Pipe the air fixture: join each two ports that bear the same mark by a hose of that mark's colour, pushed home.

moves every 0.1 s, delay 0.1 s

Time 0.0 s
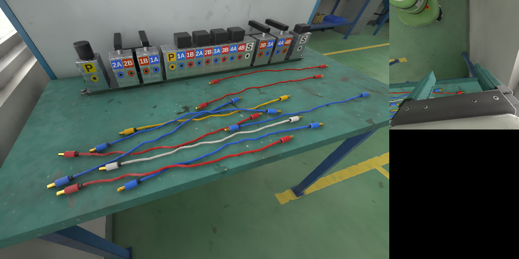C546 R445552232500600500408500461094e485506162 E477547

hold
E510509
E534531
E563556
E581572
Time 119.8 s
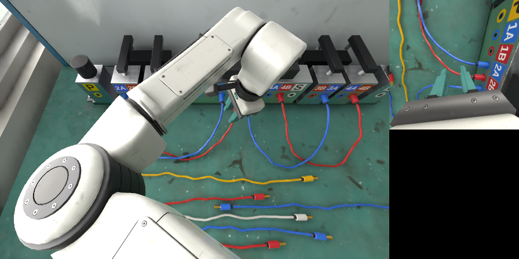C567 R523608307490599505463492593030e466550249 E500567

R494500494502480500500e498504493
R494500494502480500500e498503493
R494501493501481500500
R494501493501481500500
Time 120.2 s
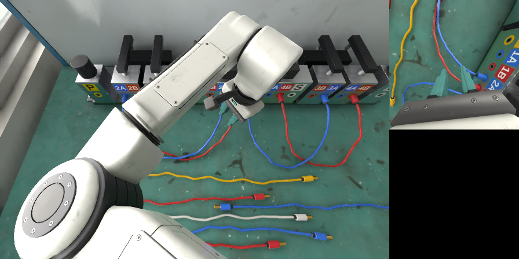C567 R520609304489599505438489578030e466553245 E500567

R494500493502480500500
R495500493502480501500
R495500493502480501500e496494497
R494500494502480500500e494489497
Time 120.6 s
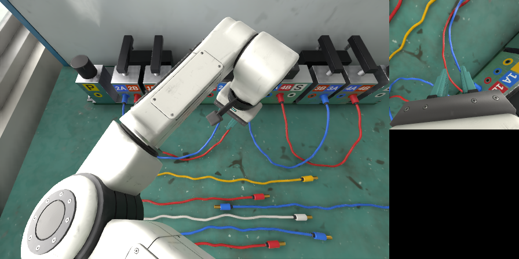C567 R518609301487599504419487557030e465554243 E500567

R493500494502481500500e496496494
R494500493502481500500e499503493
R495500493502480501500e496494496
R494500493502480501500e495491496
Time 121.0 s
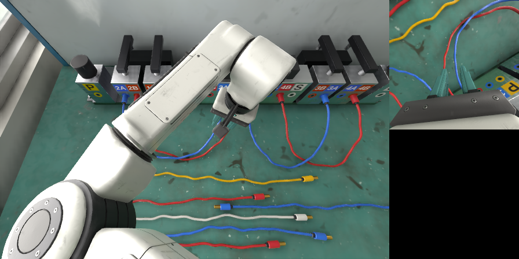C567 R515609299486599503406486531030e463552240 E500567

R494500494502481500500e497497494
R494500494502481500500
R494500493503480501500e498502493
R494500493503480501500e496493495
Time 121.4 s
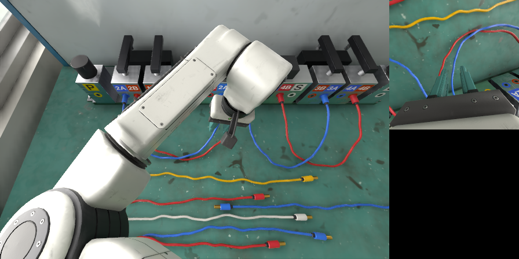C567 R512609296484599502401484498030e462552237 E500567

R494500493503480501500e496493495
R494500494502481500500e498500494
R495500493502481500500e498501493
R494500494503480501500e495491495
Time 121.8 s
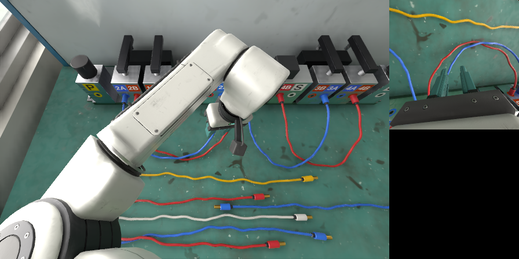C567 R510609293483599501405484473030e461551235 E500567

R494500494503480501500e496493495
R494500493503481501500e498502492
R494500493503481501500e499506491
R494500493503480501500e497498493
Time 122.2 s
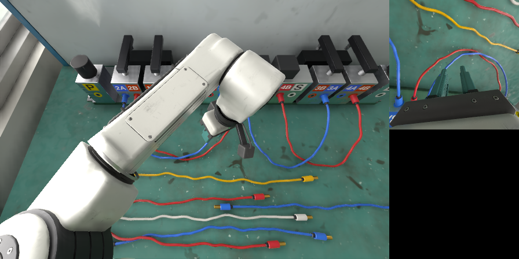C567 R508609291481598501417485447030e459550232 E500567

R495500494503480501500e496491496
R494500494503481501500e497495495
R494500493504481501500e499503491
R494500493504480501500e499506490
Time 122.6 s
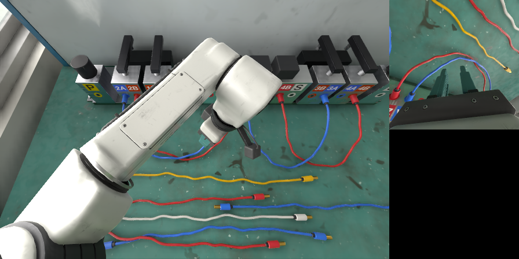C567 R505610288480598500436487424030e458549229 E500567

R494500493504480501500e497493494
R494501494503481501500e496490496
R494500493503481501500
R495500493504480501500
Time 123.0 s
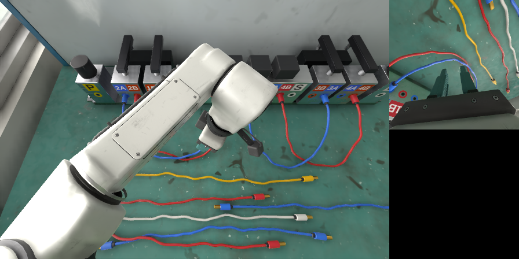C567 R503610285479598499460490409030e457547226 E500567

R495500493504480502500e497495495
R494500494504481502500e496488497
R494499494504482501500
R495500493504482501500
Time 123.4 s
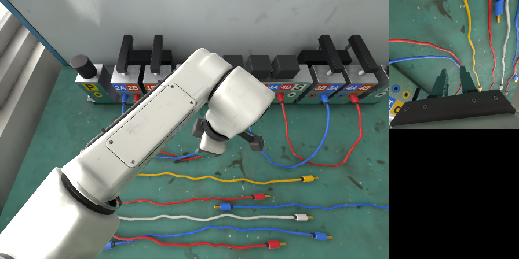C567 R500610282477597498488496401030e456546224 E500567

R495501494503484501500
R496501496502487501500
R498500498501492501500
R499500499
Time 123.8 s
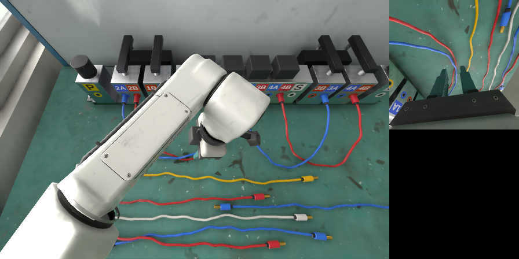C567 R498610280476597497510500400030e457549221 E500567

hold
hold
hold
B500502500
B499506500
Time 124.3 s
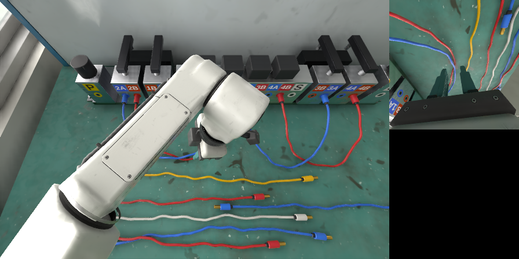C567 R498610280476597497511500401030e456549221 E500567

B497513500
B495521500
B494527500
B493532500
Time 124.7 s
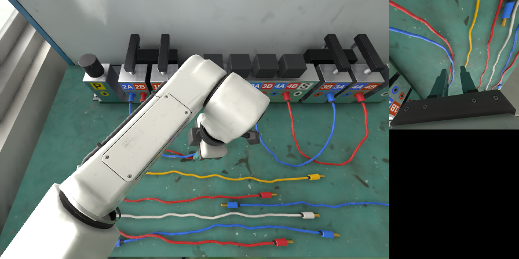C567 R498610280476597497511500401030e457549221 E500567

B492536500
B491540499
B490543499
B489545500
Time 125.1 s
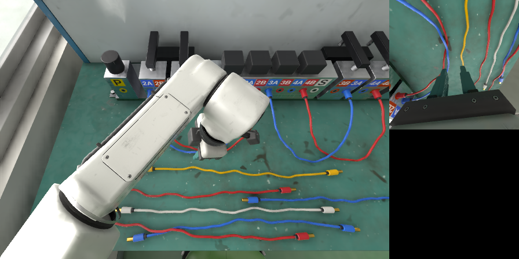C567 R498610280476597497511500401030e457549221 E500567

B490545500
B490544500
B491541500
B491538500
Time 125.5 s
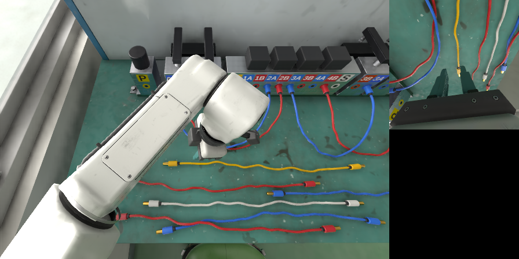C567 R498610280476597497511500401030e457549221 E500567

B492534500
B494529500
B495523500
B496516500
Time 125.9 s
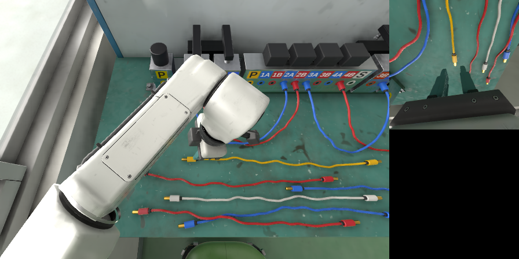C567 R498610280476597497511500401030e457549221 E500567

B498509500
hold
hold
hold
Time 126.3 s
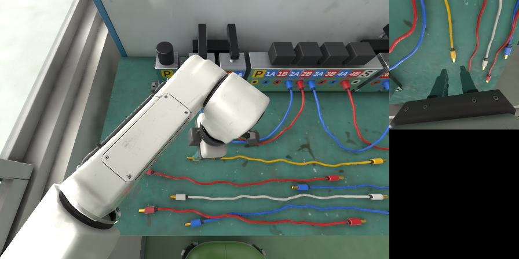C567 R498610280476597497511500401030e457549221 E500567

hold
R500505500500502500500
R501512501500503500500
R501521501500505500500
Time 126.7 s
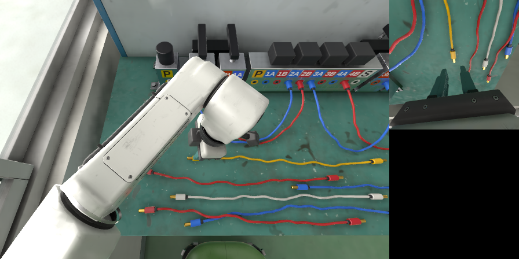C567 R498613280476597498508500400030e457550221 E500567

R501528501500505500500
R501528501500504500500
R501522501501503500500e503508499
R501512500
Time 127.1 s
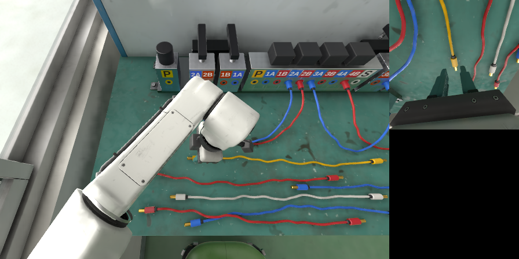C567 R499624281475597499502500400030e458555220 E500567

hold
R500500500
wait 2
R500509498
R500518497
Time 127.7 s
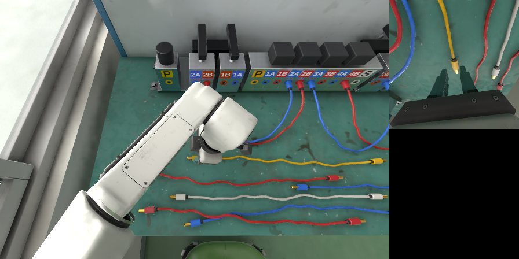C567 R499625281476597500502500400030e459556219 E500567

R500521498
R500517499500500499500
R500510499
hold
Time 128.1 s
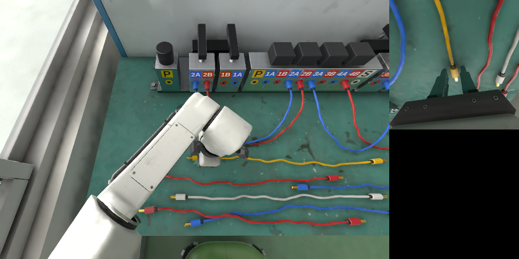C567 R499633280476597500502500400030e460560218 E500567

hold
R501500500500501500470
hold
hold
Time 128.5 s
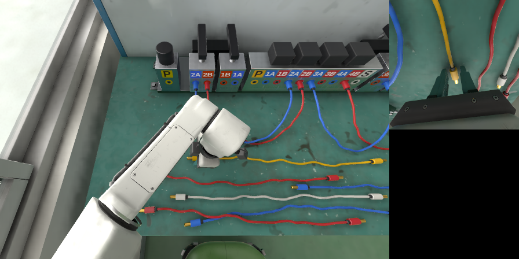C567 R499633280476597500501500400025e460560218 E500567

hold
hold
hold
R500497500
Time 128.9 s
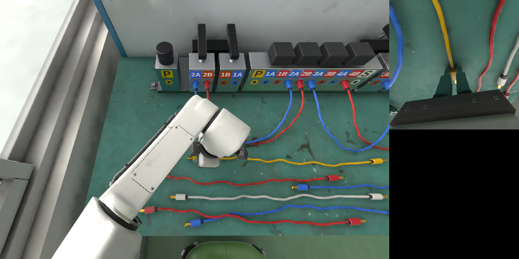C567 R499633280476597500501500400015e460560218 E500567

R499486502499501500500e496490504
R497475505499504500500e494484505
R494476511499510499500e493480506
R492483516499515498500e494481506
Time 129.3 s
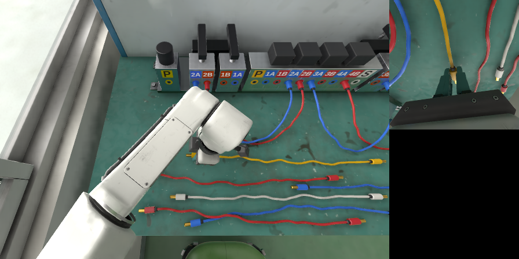C567 R497626282477597501494499400015e458554220 E500567

R490489520499518497500e495483505
R489492521499519497500e497485506
R489494521499519498500e497487506
R490494521500519498500e498488506
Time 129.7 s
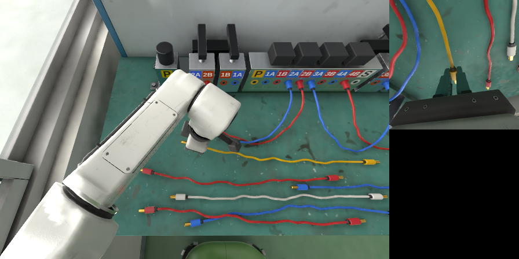C567 R493622291481598504468498405015e457548223 E500567

R490494521500519498500
R489493521500519498500
R489494521500519499500
R489493520501519499500
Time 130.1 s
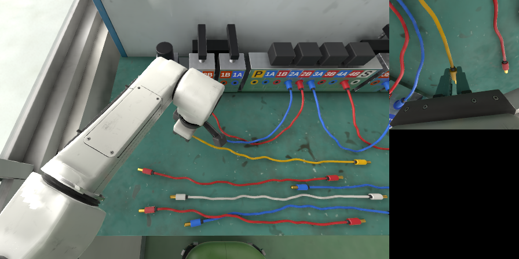C567 R489620300486599509443499418015e456543225 E500567

R490493520501520499500
R490493520501520499500
R490494521501519500500e500491508
R489494521501519500500
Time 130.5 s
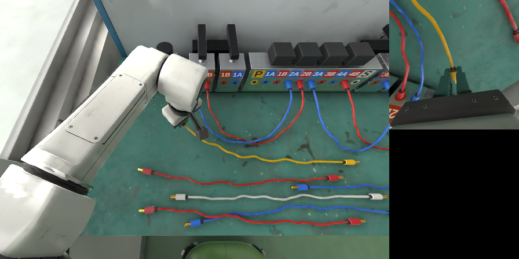C567 R484617309490599513422500437015e456540228 E500567

R489493521502519500500
R490493521502519500500
R490493520502519501500
R490494520502519501500
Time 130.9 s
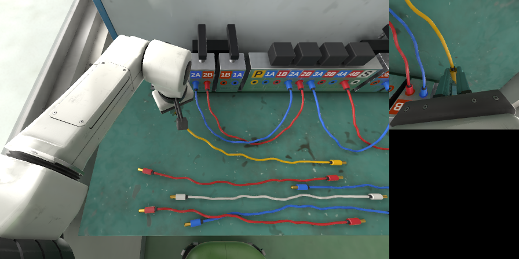C567 R480614318494598518408501461015e456539231 E500567

R489493520502519501500
R490494521503519501500e502498509
R490498523503519501500e503499511
R490503524503517501500
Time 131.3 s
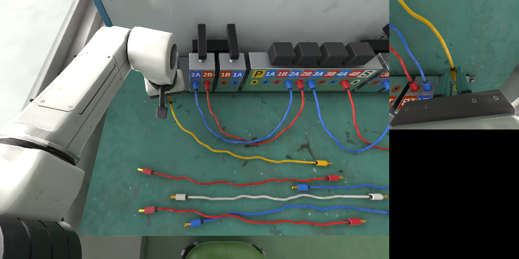C567 R475612327498597522401501488015e457538235 E500567

R493510523502512501500
R497515518501506501500
R500511510
hold
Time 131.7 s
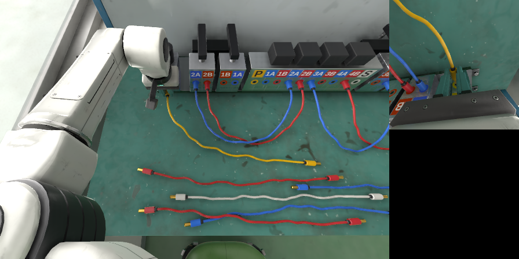C567 R473617334500597524400500500015e460542240 E500567

R500500500
R500499500500501500500
hold
R500499500500500500500
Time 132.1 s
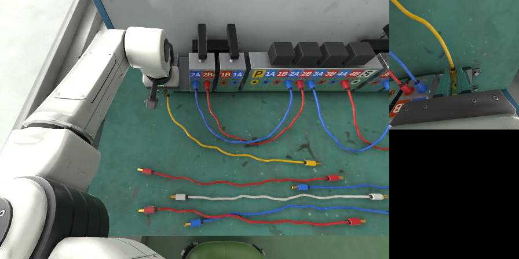C567 R473617334500597524400500500015e460542241 E500567

R500499502
R500499505
R500499507
R500500508
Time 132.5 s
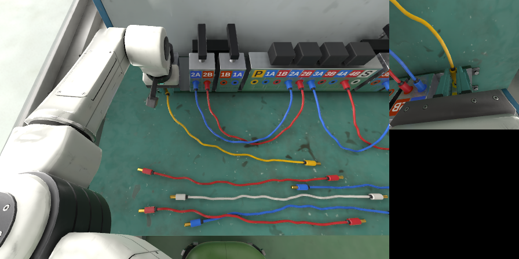C567 R473617336500597524400500500015e461542242 E500567

R500500509
R501499510
R500498511502500500500
R500498513504500500500
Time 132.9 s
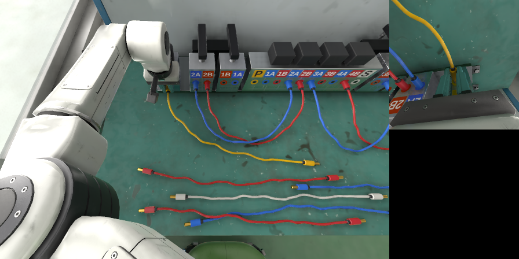C567 R474617339500597524400500500015e463543245 E500567

R499497513505500500500
R499496516506500501500
R499496517
R499496516506499501500
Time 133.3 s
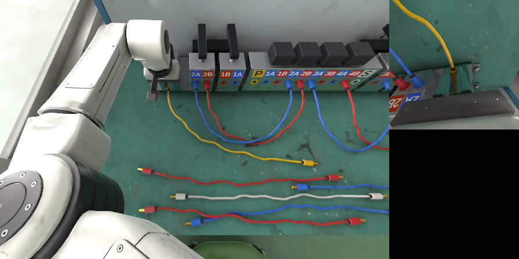C567 R473617341500597524400500500015e463544247 E500567

hold
hold
R499497506503500500500e499496500
R499498501500500500512
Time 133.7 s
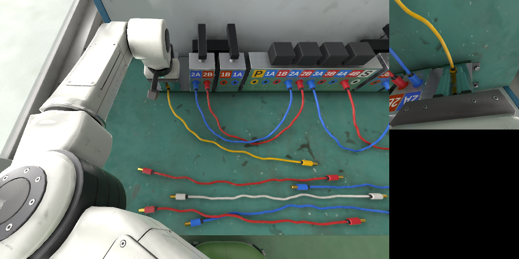C567 R473617341501597524400500501015e463543247 E500567

R500499500
R500499500
hold
hold
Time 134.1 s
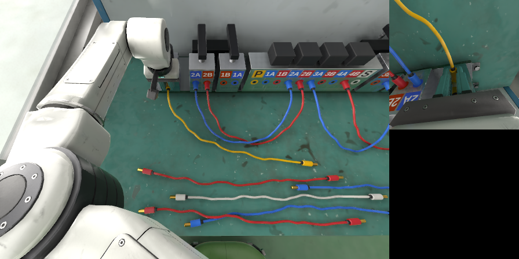C567 R473617341500597524400500500025e463542247 E500567

hold
R500498499500500500503
R502487496
R506476491500502501500
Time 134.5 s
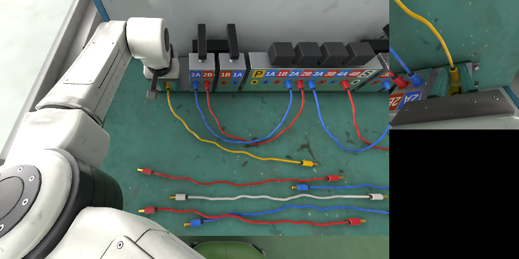C567 R474615341500597524400500500030e463541246 E500567

R519479484499508502500
R534489478497515502500e494488491
R542499475497518502500e496494493
R544503475497519502500e498496497
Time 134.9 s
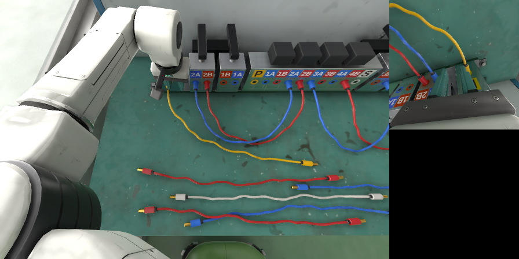C567 R486609332501598522402497518030e460537242 E500567

R544506475497519502500e500499500
R544506476497520502500e501498503
R544505476497520502500
R544505475497519502500
